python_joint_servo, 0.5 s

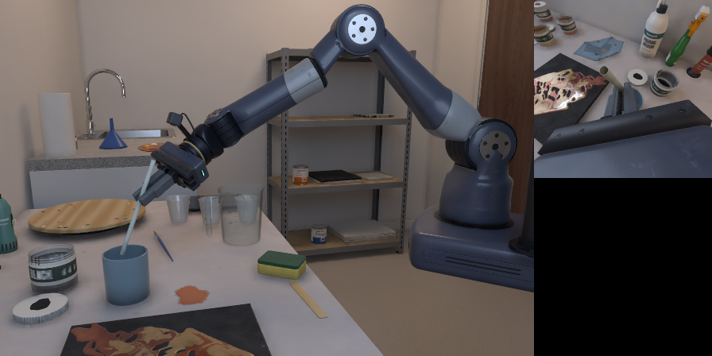R joints -34 55 64 -103 -33 63, 584 492 199, 26 81 -53, 95 -11 29, 7. Torso joints 471. Camera -12 1022 390, 51 -84 -20, -86 -52 -1
arm.servo_j([-0.586, 0.966, 1.125, -1.802, -0.583, 1.094])
arm.gripper.move(0.007)
torso.move(0.471)

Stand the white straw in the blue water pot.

arm.servo_j([-0.586, 1.072, 1.129, -1.634, -0.567, 0.893])
arm.gripper.move(0.004)
